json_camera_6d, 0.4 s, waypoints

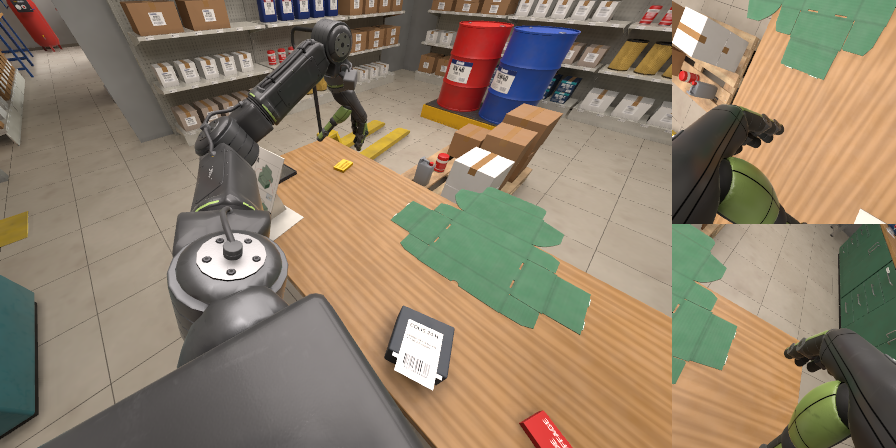R 507 123 284, 0 70 72, 84 -39 38, 96, tips 15 -12 123, 21 106 124, 4 106 125, -13 107 122, -28 104 102. L 13 -223 639, -38 64 67, -88 -3 -48, 96, tips 15 12 123, 21 -105 124, 4 -106 125, -13 -107 122, -27 -102 104. Base. Head 57 46. Camera 1414, 0 -69 -72
{"right": {"position": [0.507, 0.123, 0.284], "rotation": [-0.540, -0.604, 0.587, 0.842, -0.387, 0.376], "gripper": 0.096, "thumb": [0.015, -0.012, 0.123], "index": [0.021, 0.106, 0.124], "middle": [0.004, 0.106, 0.125], "ring": [-0.013, 0.107, 0.122], "little": [-0.028, 0.104, 0.102]}, "left": {"position": [0.013, -0.223, 0.639], "rotation": [0.288, 0.770, -0.570, -0.878, -0.025, -0.478], "gripper": 0.096, "thumb": [0.015, 0.012, 0.123], "index": [0.021, -0.105, 0.124], "middle": [0.004, -0.106, 0.125], "ring": [-0.013, -0.107, 0.122], "little": [-0.027, -0.102, 0.104]}, "base": [0.000, 0.000, 0.000], "head": [1.001, 0.800]}

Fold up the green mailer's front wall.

{"right": {"position": [0.507, 0.123, 0.284], "rotation": [-0.540, -0.605, 0.586, 0.842, -0.388, 0.376], "gripper": 0.096, "thumb": [0.015, -0.012, 0.123], "index": [0.021, 0.106, 0.124], "middle": [0.004, 0.106, 0.125], "ring": [-0.013, 0.107, 0.122], "little": [-0.028, 0.104, 0.102]}, "left": {"position": [0.153, -0.182, 0.656], "rotation": [0.021, 0.801, -0.599, -0.957, -0.158, -0.245], "gripper": 0.096, "thumb": [0.015, 0.012, 0.124], "index": [0.021, -0.105, 0.124], "middle": [0.004, -0.106, 0.125], "ring": [-0.013, -0.107, 0.122], "little": [-0.029, -0.105, 0.102]}, "base": [0.000, 0.000, 0.000], "head": [0.999, 0.800]}
